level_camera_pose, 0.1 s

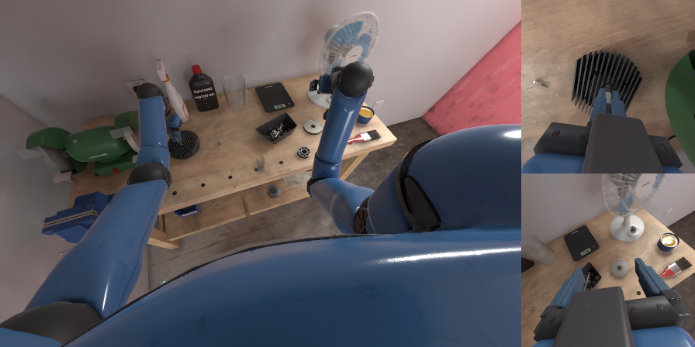R 230 407 562, 6 64 76, 100 0 -8, 94. L -371 630 524, 0 100 0, -100 0 5, 11. Camera 1585, 0 88 48, 100 0 0
R557602391506564576600500492094 L407657381500600500400500505011

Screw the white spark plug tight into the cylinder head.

L407658381500600500412500548009
